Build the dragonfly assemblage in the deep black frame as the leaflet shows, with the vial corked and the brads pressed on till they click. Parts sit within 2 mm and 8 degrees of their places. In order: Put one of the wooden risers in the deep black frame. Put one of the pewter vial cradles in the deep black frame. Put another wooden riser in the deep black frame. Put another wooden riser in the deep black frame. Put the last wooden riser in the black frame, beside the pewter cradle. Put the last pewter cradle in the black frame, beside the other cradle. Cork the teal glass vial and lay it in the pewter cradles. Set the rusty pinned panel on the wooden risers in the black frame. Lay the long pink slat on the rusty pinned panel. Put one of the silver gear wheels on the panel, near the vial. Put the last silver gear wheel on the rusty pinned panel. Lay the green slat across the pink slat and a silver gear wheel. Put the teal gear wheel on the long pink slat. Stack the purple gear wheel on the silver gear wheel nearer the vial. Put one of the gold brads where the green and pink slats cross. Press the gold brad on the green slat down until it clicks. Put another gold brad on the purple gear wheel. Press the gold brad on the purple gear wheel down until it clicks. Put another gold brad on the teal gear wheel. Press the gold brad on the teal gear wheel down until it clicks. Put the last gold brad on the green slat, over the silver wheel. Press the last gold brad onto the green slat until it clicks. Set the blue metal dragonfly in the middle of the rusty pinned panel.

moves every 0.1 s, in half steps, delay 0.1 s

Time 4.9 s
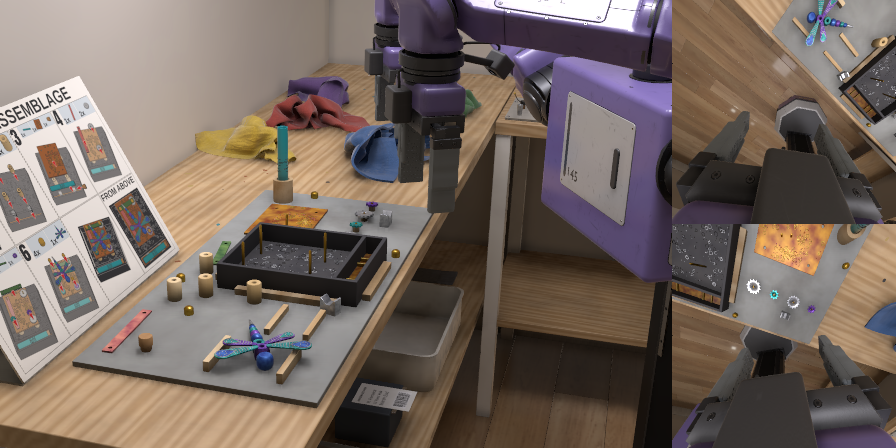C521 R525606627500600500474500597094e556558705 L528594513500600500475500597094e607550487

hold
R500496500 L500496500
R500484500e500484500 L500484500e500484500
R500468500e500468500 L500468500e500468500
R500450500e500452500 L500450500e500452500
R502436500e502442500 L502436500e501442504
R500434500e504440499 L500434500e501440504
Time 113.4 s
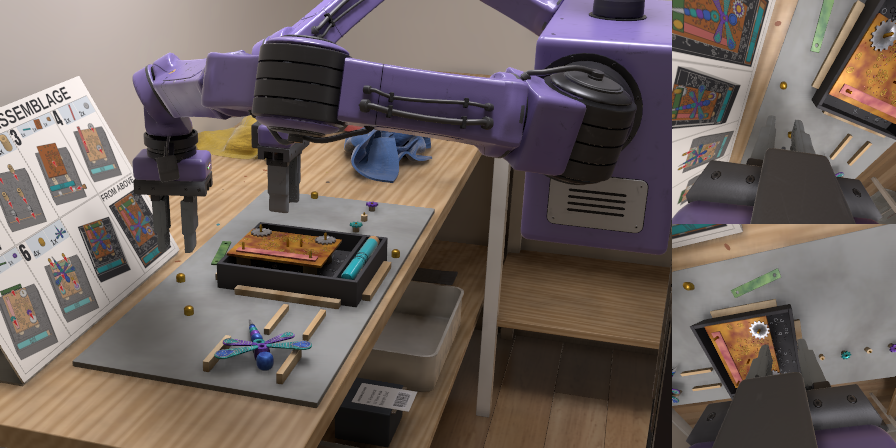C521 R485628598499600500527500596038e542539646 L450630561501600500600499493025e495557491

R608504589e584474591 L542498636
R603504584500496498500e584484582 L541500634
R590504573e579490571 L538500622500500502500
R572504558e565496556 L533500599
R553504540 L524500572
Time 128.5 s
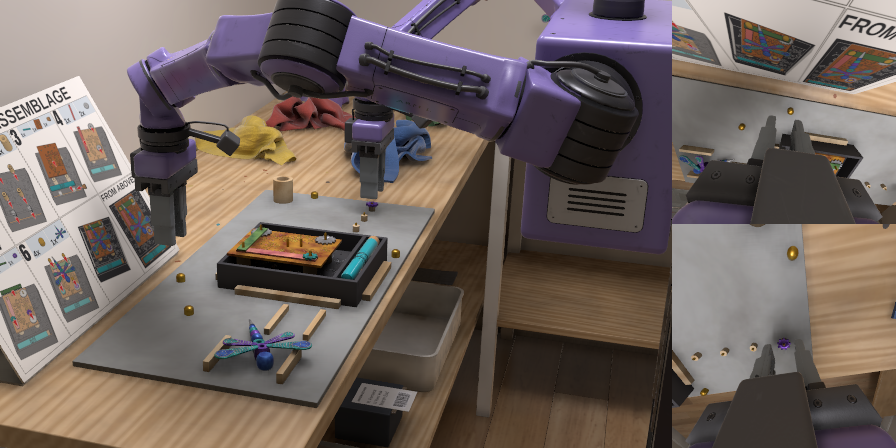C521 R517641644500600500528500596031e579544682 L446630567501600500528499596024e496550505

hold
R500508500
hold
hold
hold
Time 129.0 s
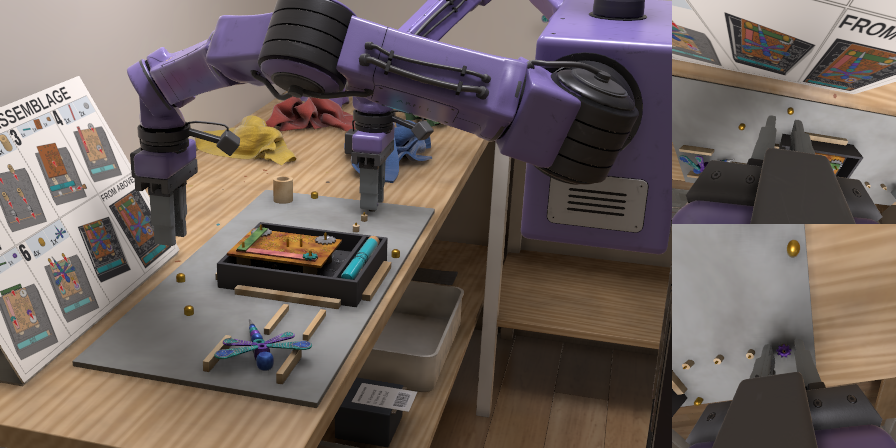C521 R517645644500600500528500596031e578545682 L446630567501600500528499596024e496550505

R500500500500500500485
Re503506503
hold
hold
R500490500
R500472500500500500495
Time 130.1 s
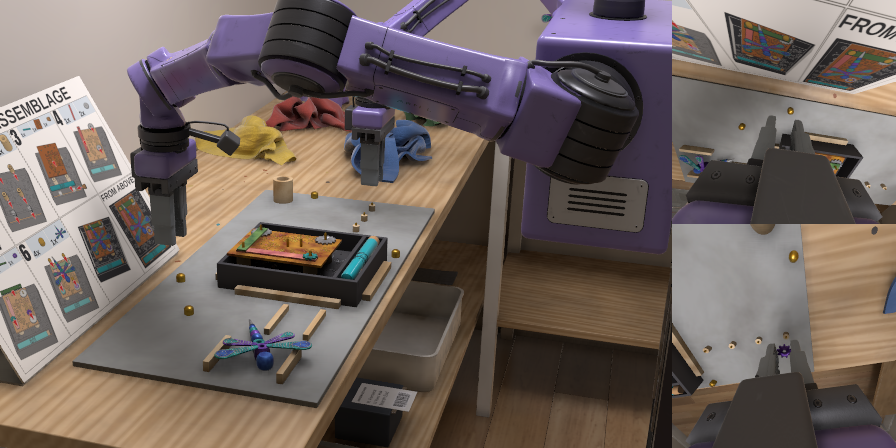C521 R517633642500600500528500596020e582541682 L446630567501600500528499596024e496550505

R466486395e419466448
R461498376e404470435
R459502368e399476424
R460504364e401484417
R458504364e406490412
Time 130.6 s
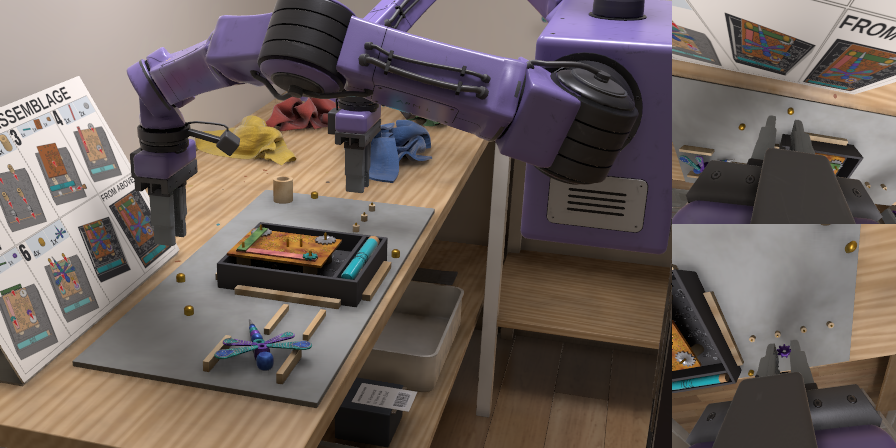C521 R510630620500600501528499596020e566535671 L446630567501600500528499596024e496550505

R458504364e412496408
R458504364e419502405
R463504373e430506408
R466504389e443510417
R474502412e457510434
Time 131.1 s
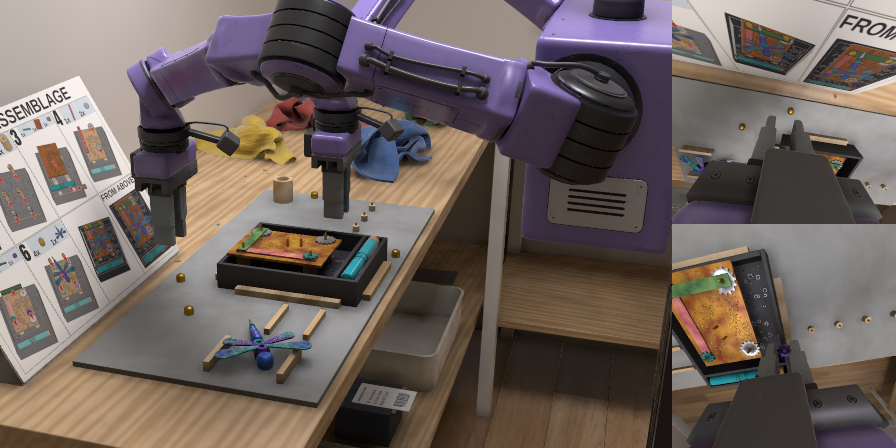C521 R502631594501600501528499596020e549533652 L446630567501600500528499596024e496550505

R480502437e469510450
R488500460e482506469
R493500479e492504483
Re497502495
hold
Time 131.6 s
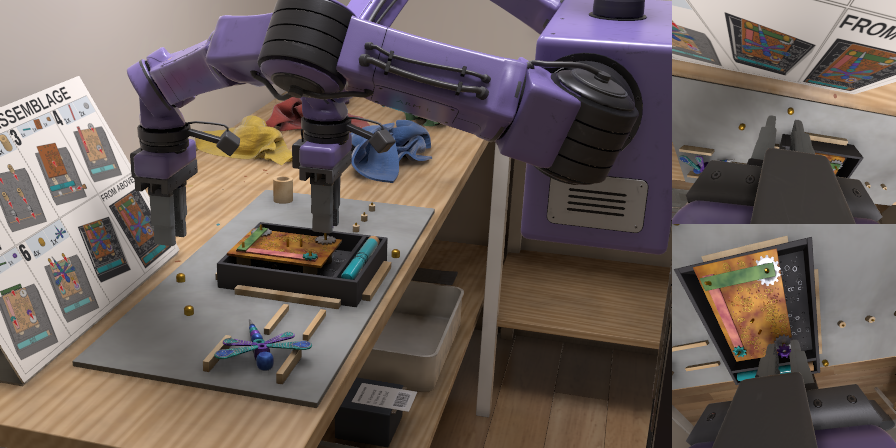C521 R499632583500600500528500596020e543535642 L446630567501600500528499596024e496550505

R500500500
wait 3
R500502500
R500506500
R500510502
R500512502
R500512500
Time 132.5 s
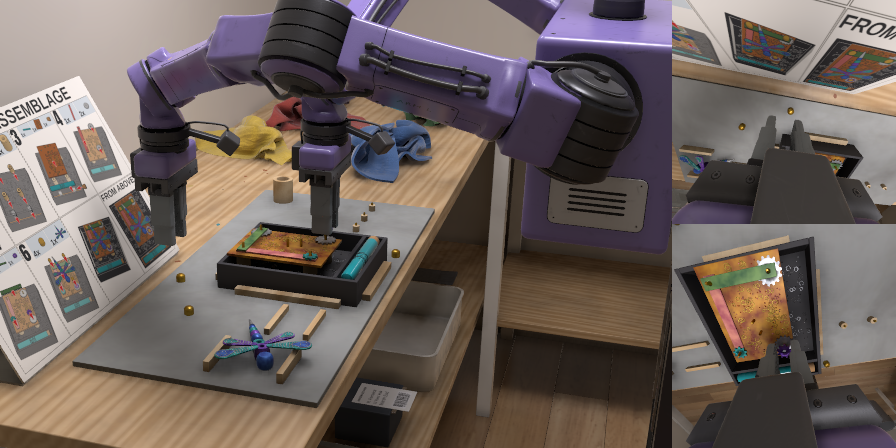C521 R499632583500600500528500596020e542535641 L446630567501600500528499596024e496550505

R500512500
R500512500
R500512500
R500510500
hold
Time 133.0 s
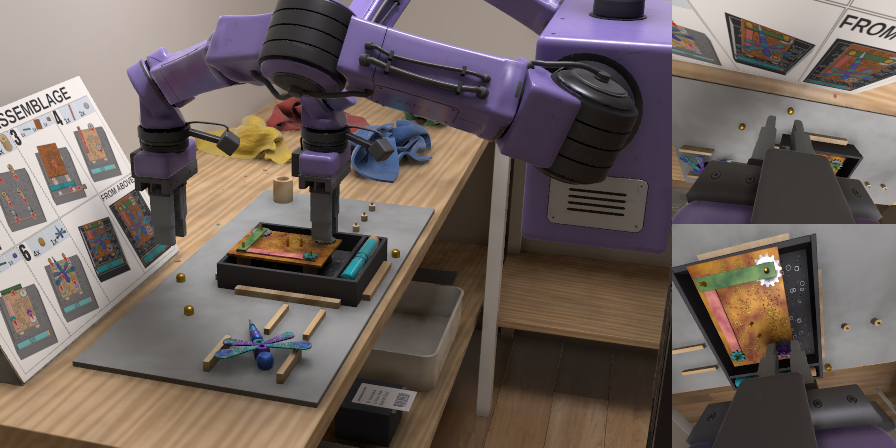C521 R499635583500600500528500596020e541536641 L446630567501600500528499596024e496550505

hold
hold
R500500500500500502510 L504514509
R500500500500500502508 L506528517499500502500e496518516
L507552521e495530520
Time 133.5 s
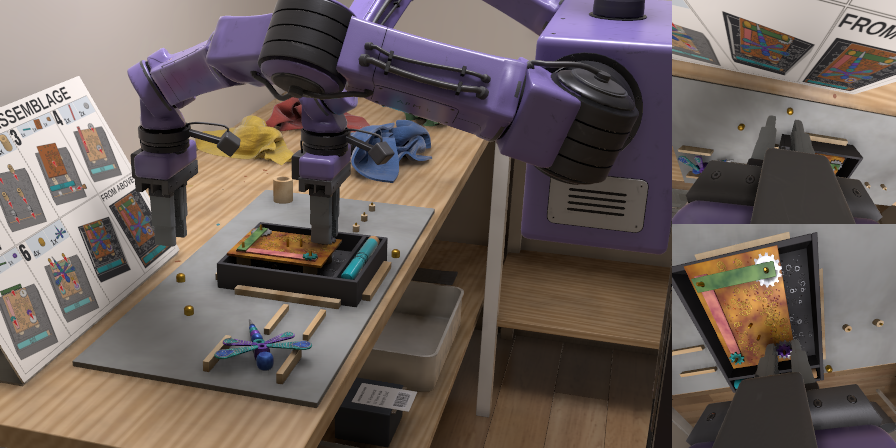C521 R499636583500600500528500596030e541537641 L446631568501600500528499596024e496550505

R502498500 L504568517e495538520
R502484500 L503570512
R502468500500498498500 L501560506
R509458504500492500500 L500546502
R523458511500484500500e521482526 L502534500
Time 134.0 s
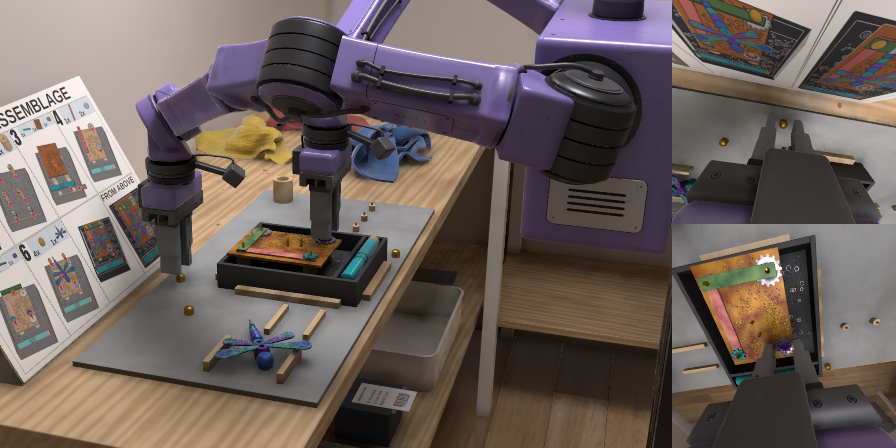C521 R499633583500600500527500596028e542535641 L447644570500600500528500596024e495557509

R548474521500468500500e527488543
R572490532500450500500e533496560 L500510500500500500476
R590502540500436500500e540500569
R599506544500430500496e544504571
R592508539502434500500e543508566
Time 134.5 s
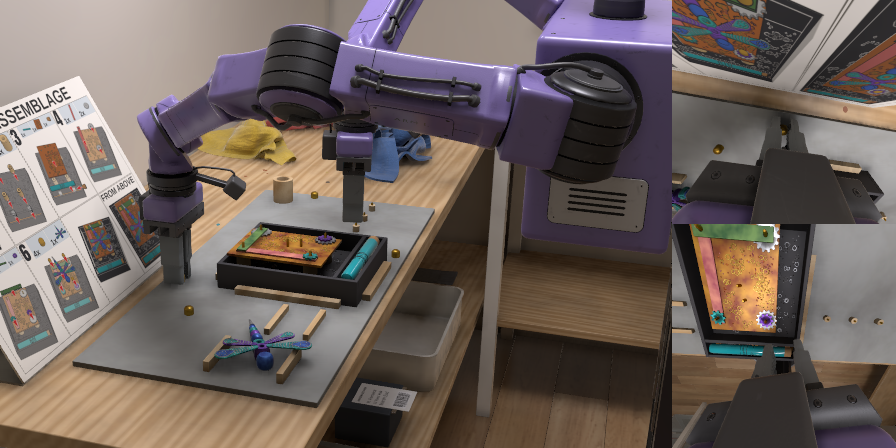C521 R511629588499600500498500600026e548533650 L447647570500600500528500596012e495559510

R580508534501444498500 L500498500
R560508524501458498500 L500484500
R542504519501472498500 L500462500
R523502511500484500500 L500432500
R512500505500492500500 L504412501e508456482
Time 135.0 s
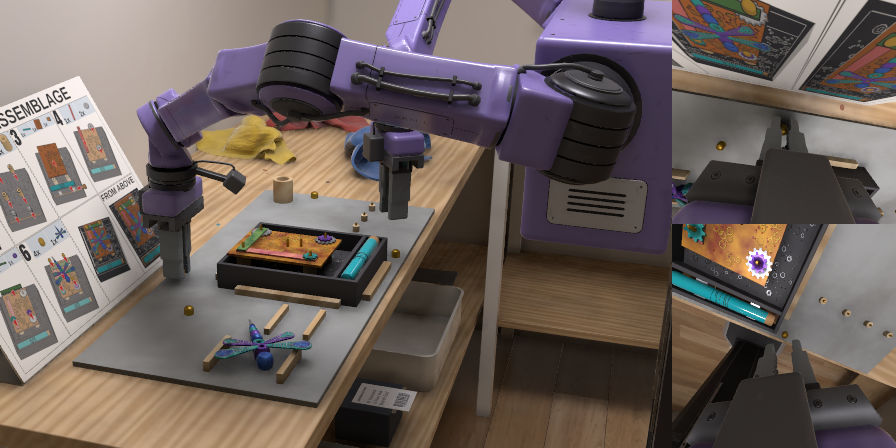C521 R525630594500600500465500594024e555534661 L447644570500600500528500596012e495558510

L517414502
L534430504
L562462508
L585486510
L596504512e510466481
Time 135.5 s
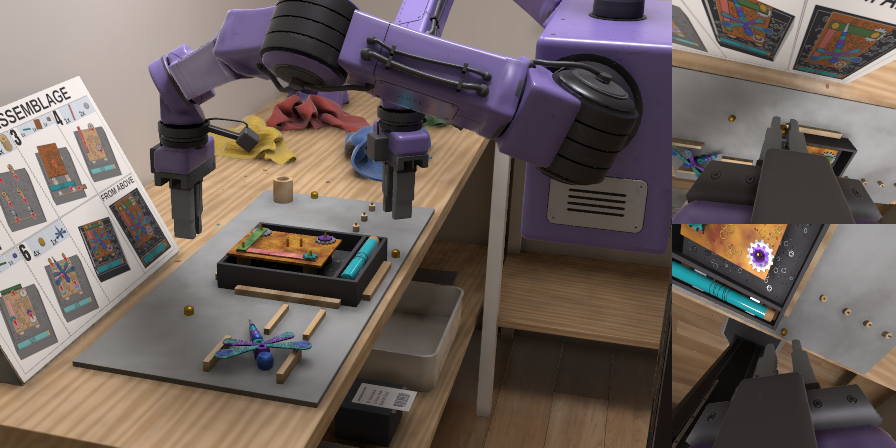C521 R525630595500600500463500593024e556534662 L453630571499600500528500596012e497548506

L589508511e508474484
L570508508
L549506507
L530504503
hold
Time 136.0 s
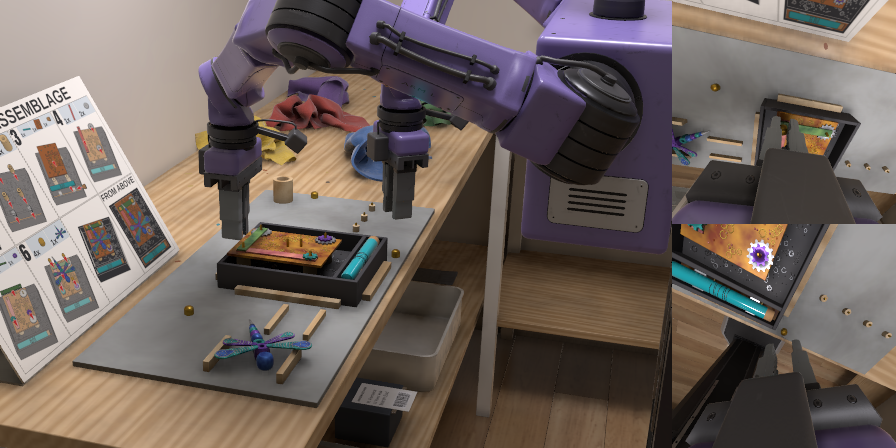C521 R526630595500600500463500593024e556534662 L468631573500600500528500596012e498543503

hold
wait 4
L500502500
L498508500
L498512499
L498514499
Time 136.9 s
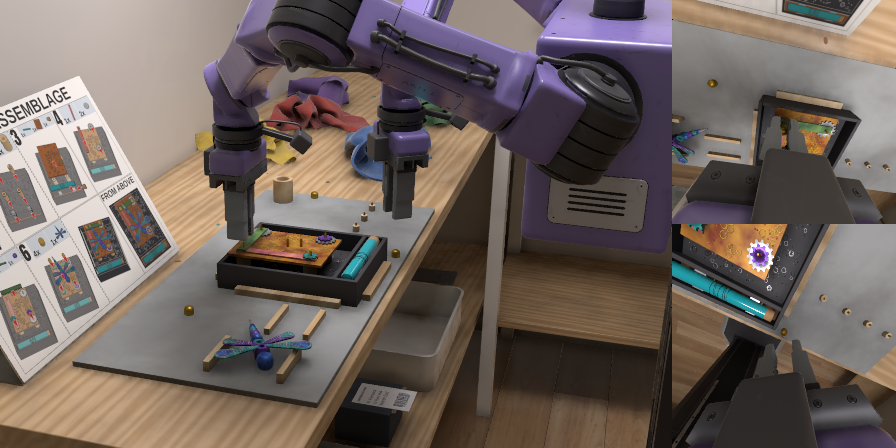C521 R526630595500600500463500593024e556534662 L469632574500600500528500596012e499542503

L500514500
L500514500
L502512500
L500508500
hold
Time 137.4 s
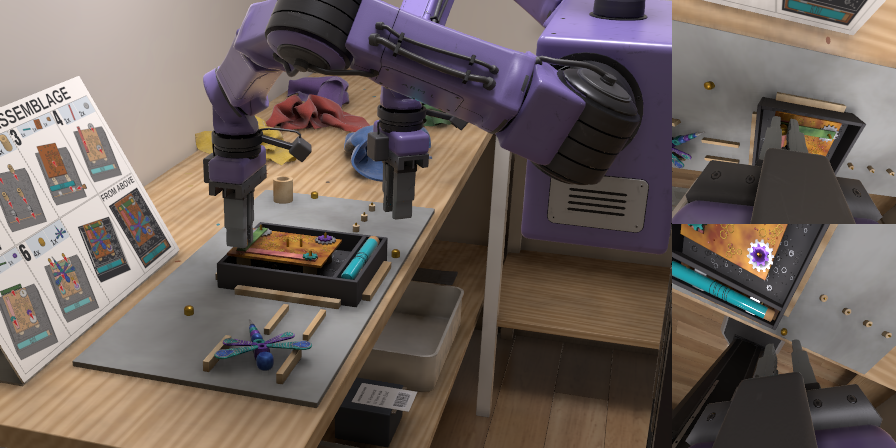C521 R526630595499600500463500593024e556534662 L469634573500600500528500596012e498543504

hold
L500504500500500500510
L500504500500500500507
hold
hold
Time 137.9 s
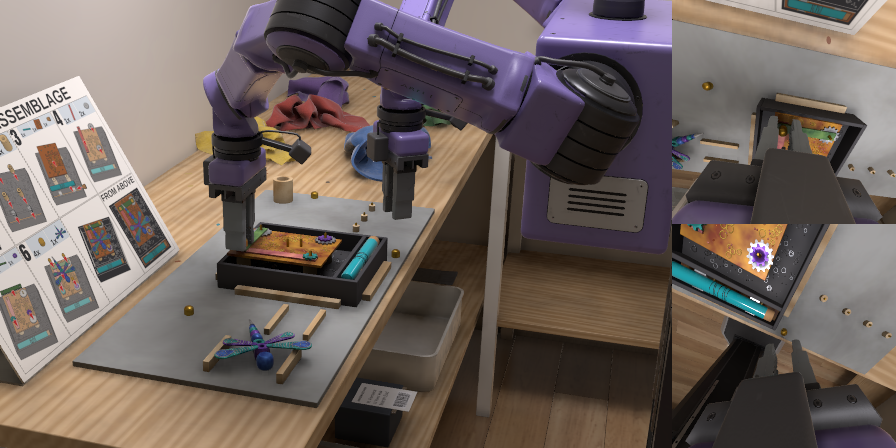C521 R525630595500600500463500593024e556534662 L469635574500600500528500596019e498544504

R502500500 L503490497
L507478496
L507474496
L506480499
hold
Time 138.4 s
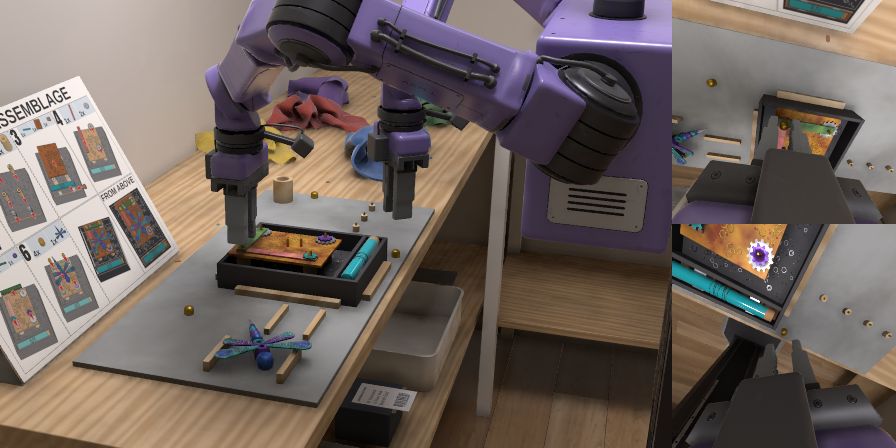C521 R526630595500600500463500593024e556534662 L470632573500600500528500596019e499542503

hold
hold
L502500500500500500481
hold
hold
hold
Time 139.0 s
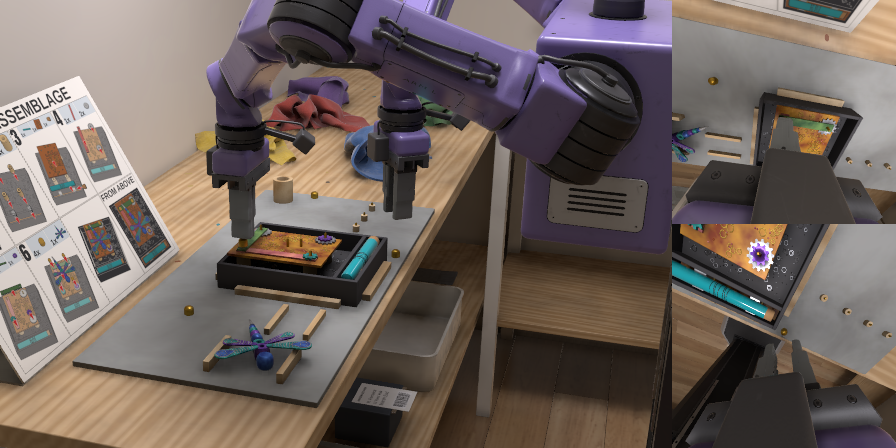C521 R526630595500600500463500593024e556534662 L470631573500600500528500596000e499541503

hold
L497504497
L496508493
L498516492
L499520496
L501524496e494516499
L500528498
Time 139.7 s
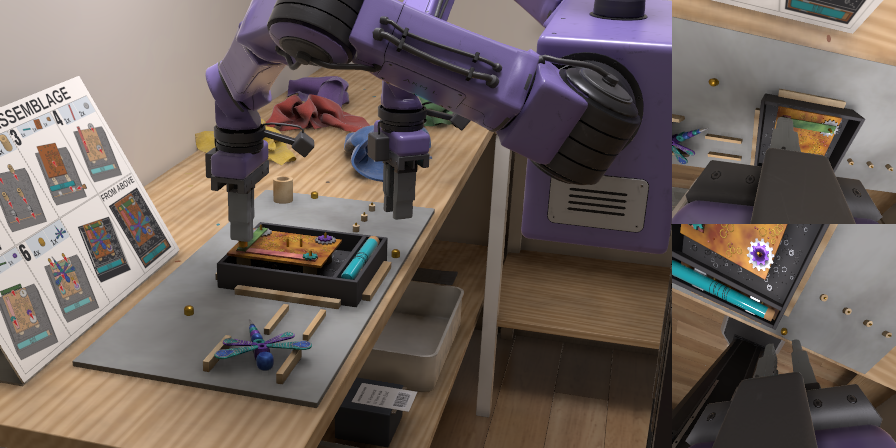C521 R526630595499600500463500593024e556534662 L470632572499600500528500596000e499541502

L499530496
hold
hold
hold
R494518501 L499510496
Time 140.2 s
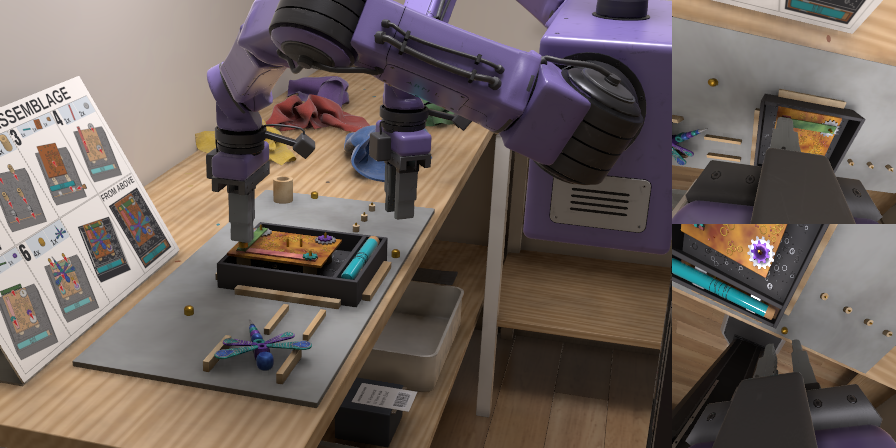C521 R526630595499600500463500593024e556534662 L470632572499600501528500596000e498542502

R492536502 L499494494
R492558502e473530492 L493480487
R496568501e467538490 L485470473
R500566500502500500500e467536490 L471474449
R500556500 L457488426
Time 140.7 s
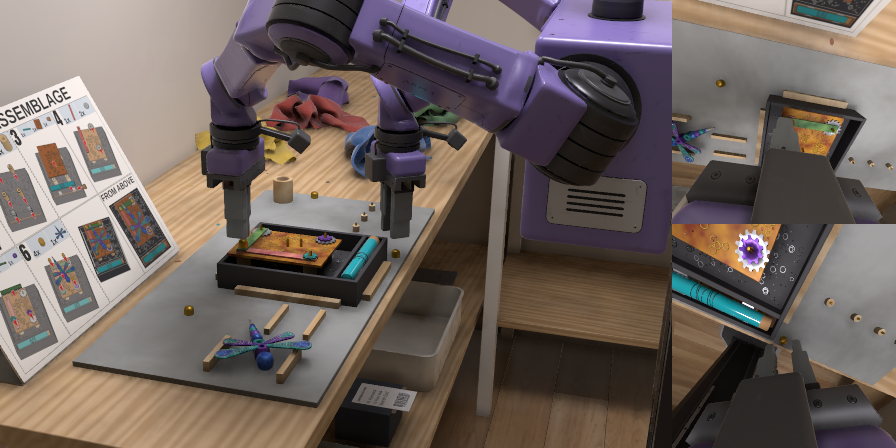C521 R525639595500600500463500593024e552538661 L468629570500600500528500596000e499541500

R498544500 L444502407e499514430
R498534500 L438508400500502500524e501520428
R500520500 L444510405e502520434
R502510500500500500476 L453508419e504516448
R502502500 L467504440
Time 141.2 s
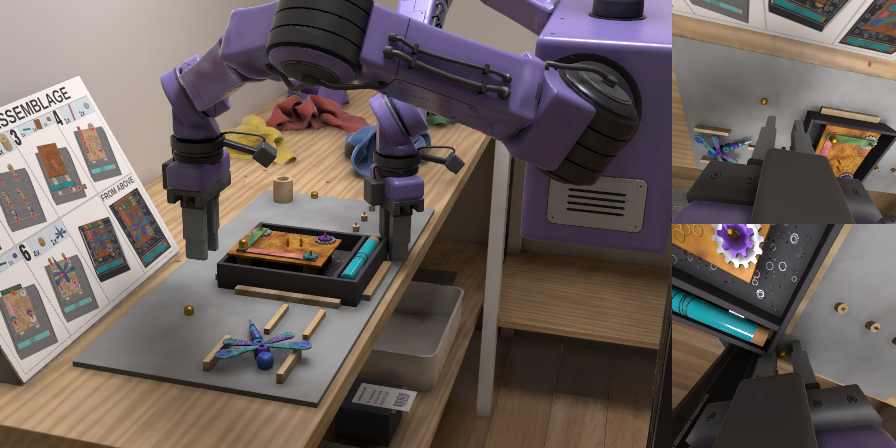C521 R525647595500600501463500593024e548543659 L457630551500600500529500596024e499543487

L475504459
L486502477
R500496500
R500480500
R500456500
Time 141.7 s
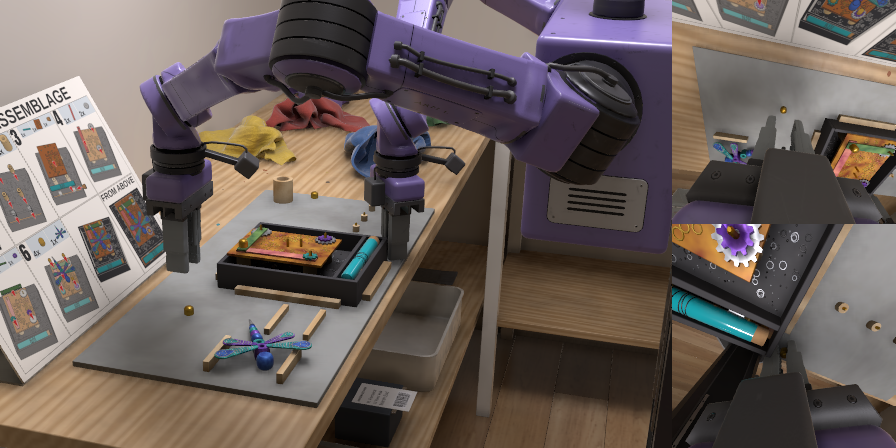C521 R525647595500600501464500593012e548543659 L454630545500600500529500596024e500544482

R498426500e532462513
R495406497500504500500e538458513
R477416489500518500500e524460498
R454438478500534498500
R421470464500556498500
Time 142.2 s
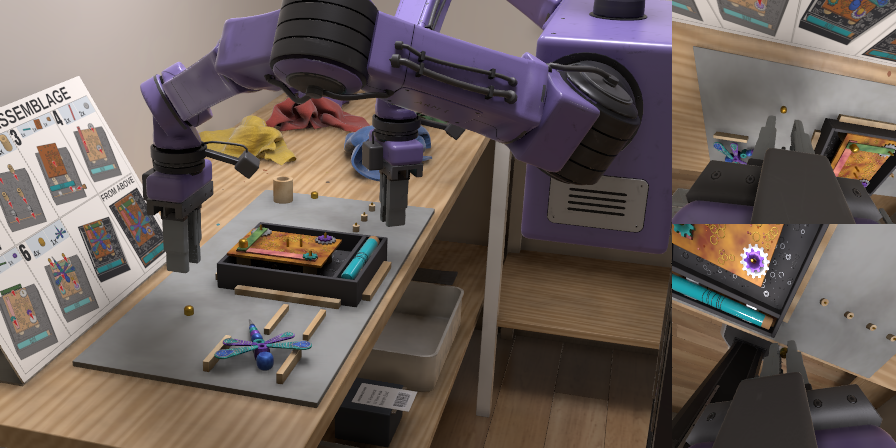C521 R523632594500600500468500595012e553536661 L454630545500600500529500596024e500544482

R395492452500572500500
R391506449500576502500e445504419
R400510453499570502500
R423508465499554502500
R447506476499538502500
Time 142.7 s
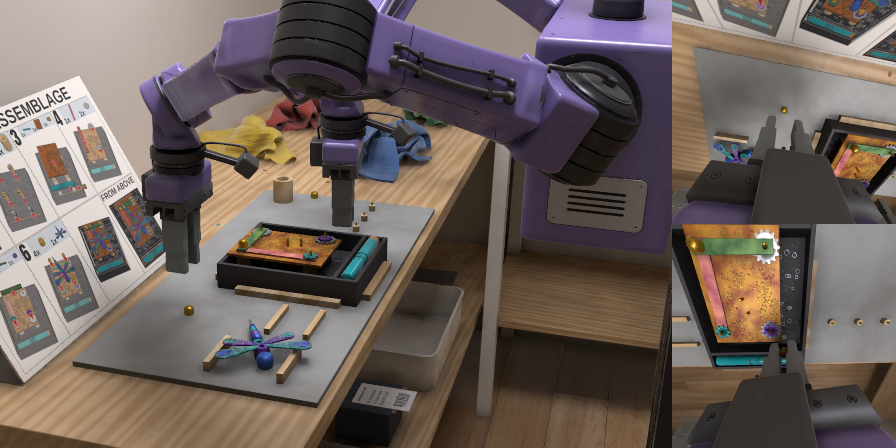C521 R504631585501600501515499599012e545534647 L453630544500600500529500596024e500544482

R470504487499522502500
hold
hold
hold
hold
hold
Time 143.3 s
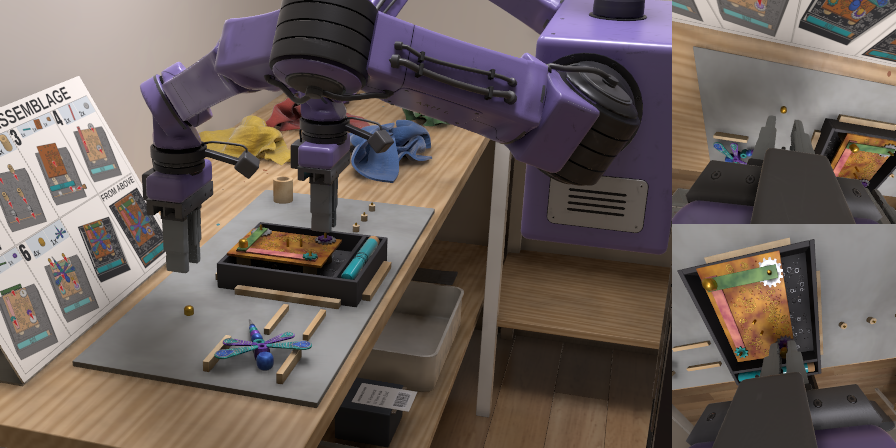C521 R499632582500600500528500596012e542535641 L454630545500600500529500596024e500544482

hold
R500502502
R502506501
R502510501
R502512501
R502514500
R502514500
R502512500
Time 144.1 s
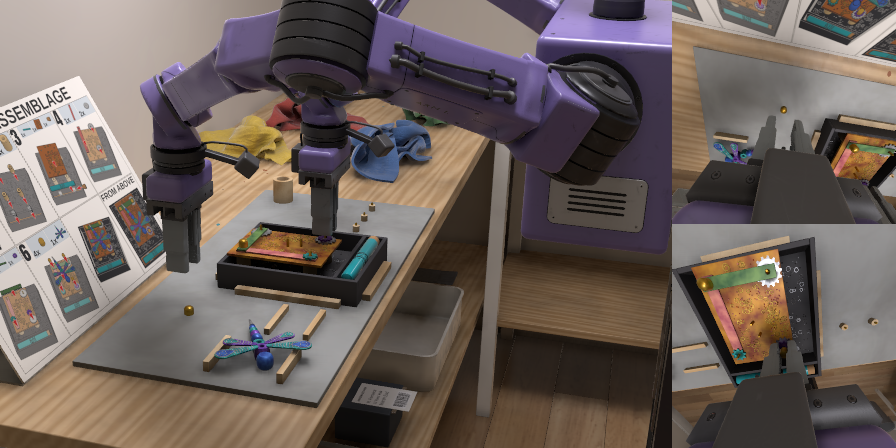C521 R499633583500600500527500596012e542536641 L454630545500600500529500596024e500544482

hold
hold
hold
R500500502500500500510
R500500502500500498507
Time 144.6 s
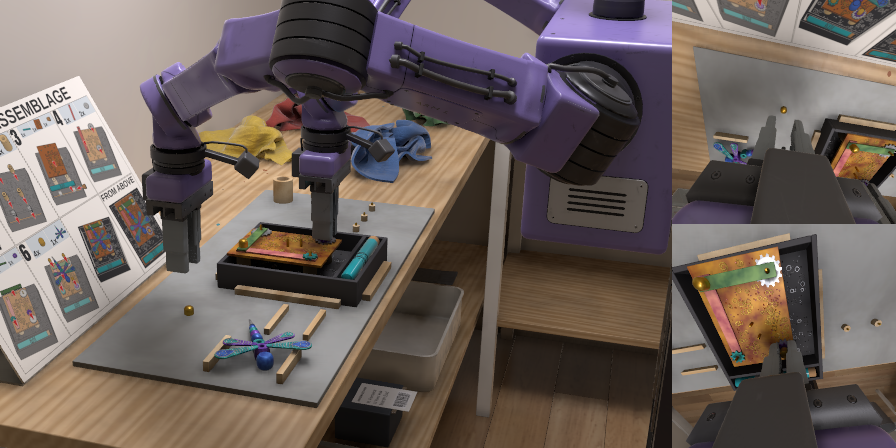C521 R499635583500600500527500596012e542536641 L454630544500600500529500596024e500544482

hold
R500500500
R500498498
R500486498
R500474498
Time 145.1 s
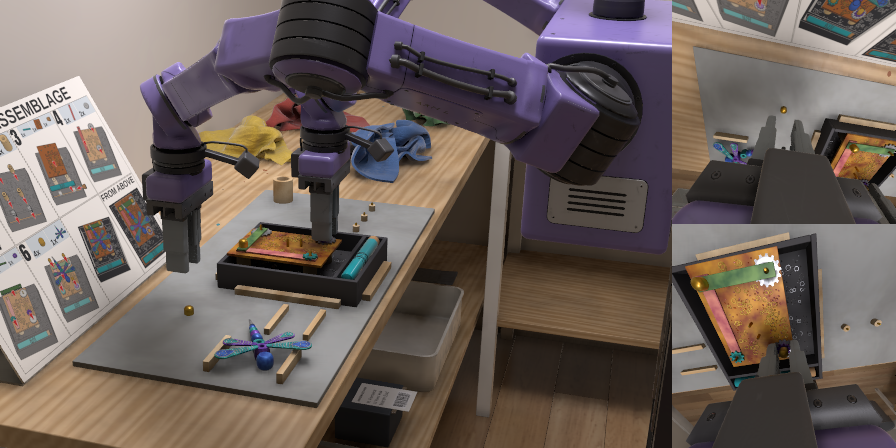C521 R499635583501600500527500596019e541536641 L454630545500600500529500596024e500544482

R500476500
hold
R502494500
hold
hold
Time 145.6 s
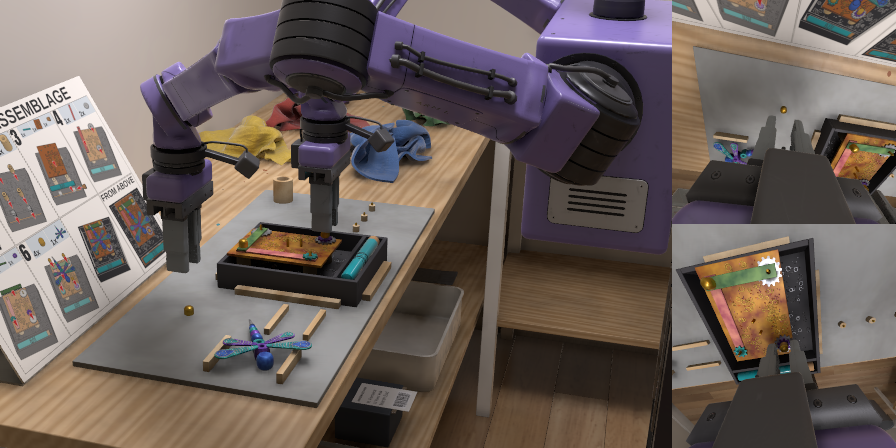C521 R499631583501600500528500596019e543535641 L454630545500600500529500596024e500544482

R500500500500500500481
hold
hold
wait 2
R499504496
R498508492
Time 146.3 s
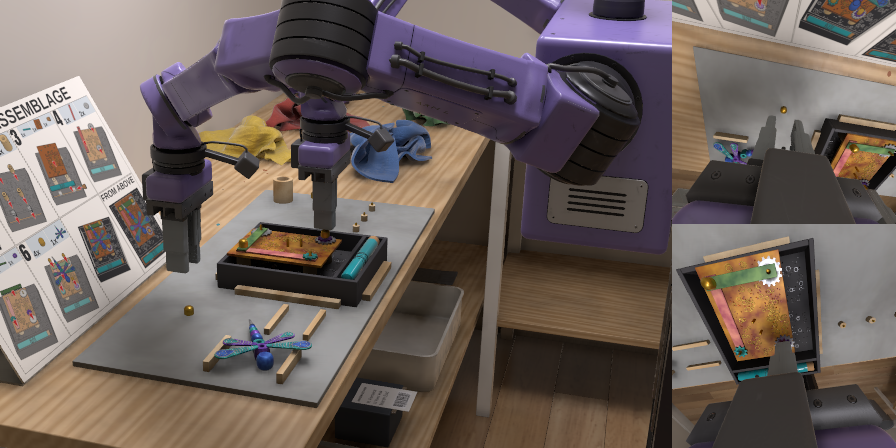C521 R499631583501600500528500596000e543535641 L454630545500600500529500596024e500544482

R499514494e491512496
R499518496e491514498
R500524498e491514498
R500528500e491514496
Re493512498
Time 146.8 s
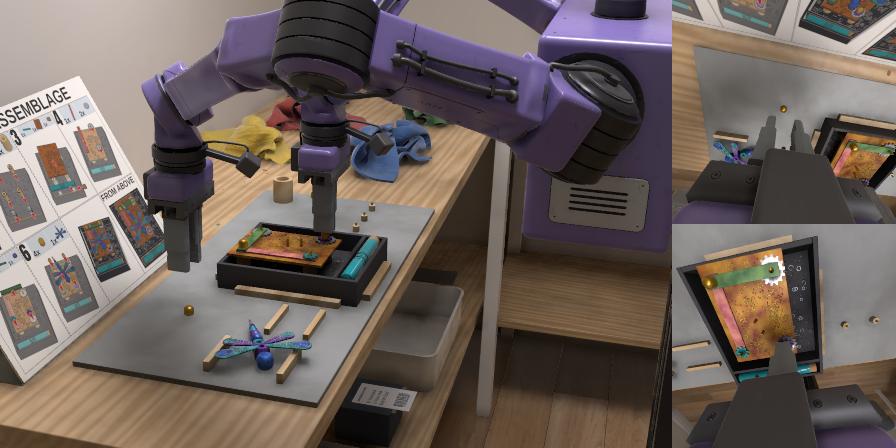C521 R499632582500600500528500596000e542536641 L454630545499600500529500596024e500544482

hold
hold
hold
hold
R500506500 L494518501
R499488504 L494536501
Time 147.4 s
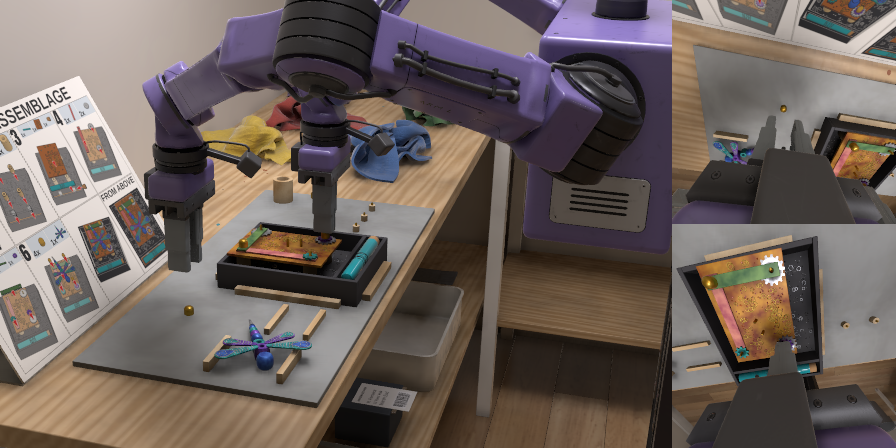C521 R499632582500600500528500596000e542536640 L454630545499600500529500596024e500544482

R497476521e515490521 L494558499500498498500
R495470547e524488539 L496570499
R496476583e532494562 L498566500
R494490617500500500524e540502579 L500558500
R489500641e549510589 L499544502
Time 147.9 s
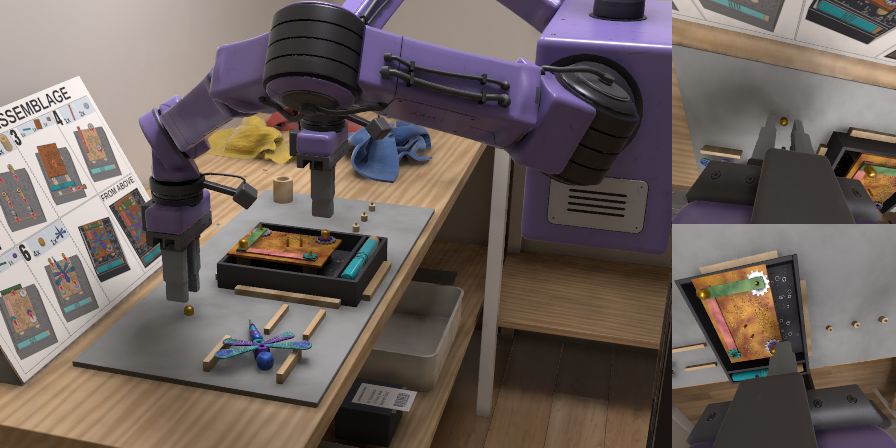C521 R498628590500600500527500596000e545534646 L453642544500600500528500596024e498549484

R489504649502502500500e553518588 L499534502
R489506649e556522585 L500520500
R489504649 L502508500500500500476
R490506651
R488506651e555526563
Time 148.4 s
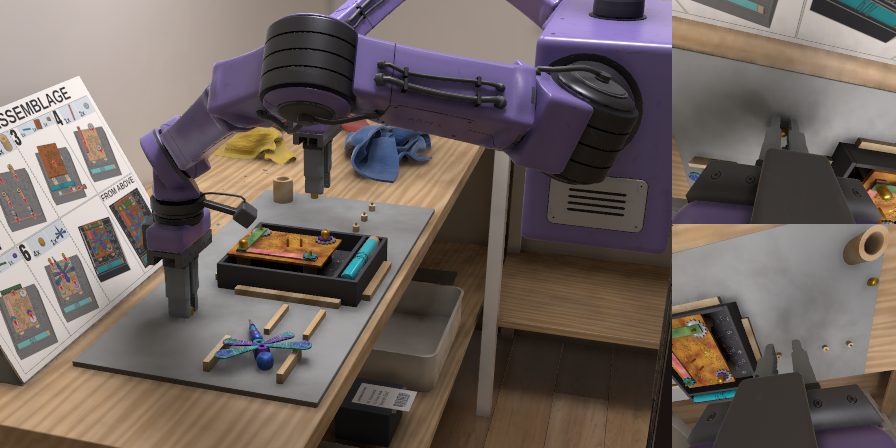C521 R495629620500600500528500596024e555537663 L453647545500600500528500596012e497552486

R490506651e551530557
R489506649e547532550 L500498500
R490506636e538528538 L500484500
R492504617e530524530 L500464500
R495502588 L500432500
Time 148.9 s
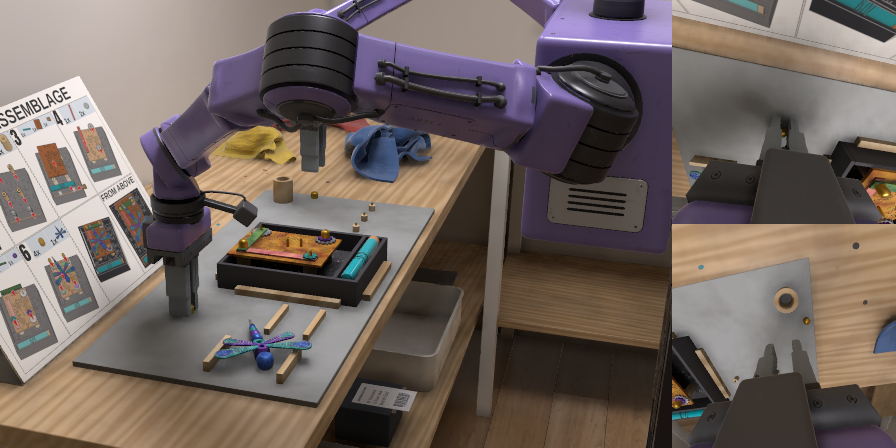C521 R492630650500600500528500596024e565543675 L453646545500600500528500596012e497552485

R497502563 L502410500e516462480
R498502535 L514412507
L532430515
L560460533
L584482547
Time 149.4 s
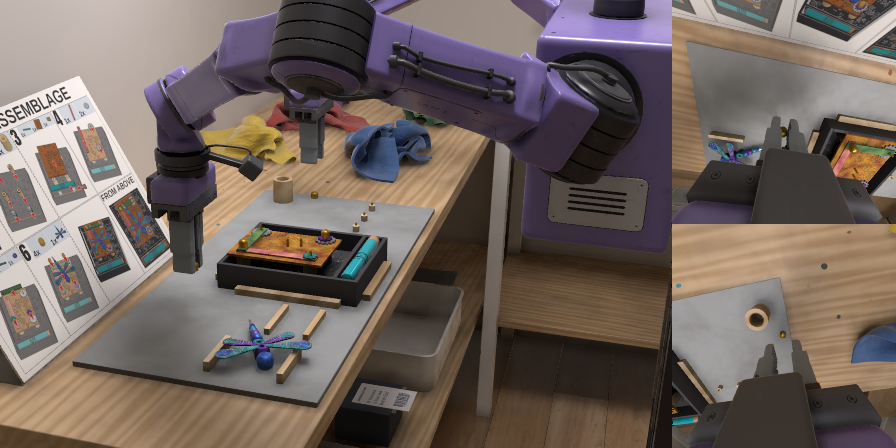C521 R491631660500600500528500596024e568546678 L456631546500600500528500596012e500545482

L605498557
L614506561e508474523
L616510560502500500500e505478530
L613508559e505480536
L602508553e504480540
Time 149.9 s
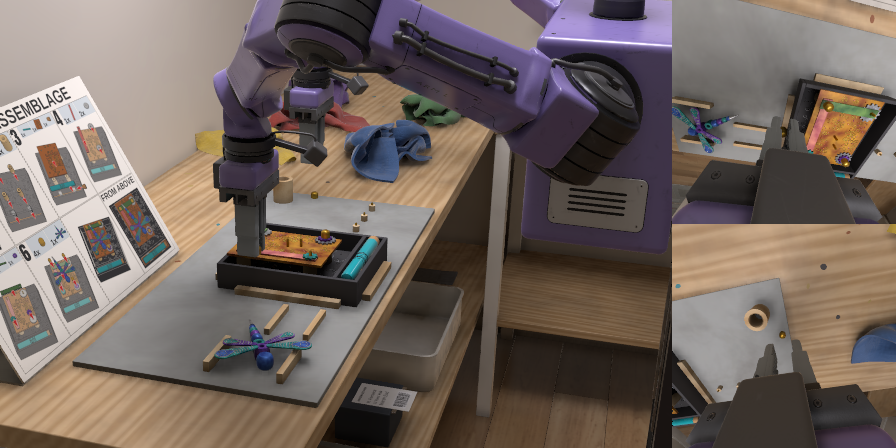C521 R491631660500600500528500596024e568546678 L477630558500600500528500596012e502538487

L588506546
L564504536
L545504522
L524502513
hold
